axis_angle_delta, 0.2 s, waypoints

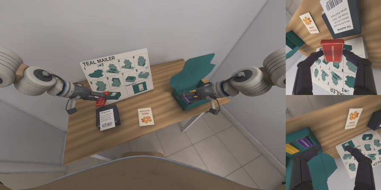R 377 -216 1041, 36 39 -85, -13 92 37, 65, tips 0 -41 146, 0 41 146. L 377 214 1042, 36 -39 -85, 13 92 -37, 49, tips 0 32 146, 0 -33 147. Base. Head 0 52. Camera 93 0 1433, 62 0 -79, 0 -100 0

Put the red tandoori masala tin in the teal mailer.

right position: 0.0 0.1 0.0; gripper: 6.5; thumb: 0.0 -0.1 0.0; index: 0.0 0.0 0.0
left position: 0.0 0.1 0.0; gripper: 3.4; thumb: 0.0 -1.8 -0.5; index: 0.0 2.7 -0.8
base: 0.0 -0.1 0.1
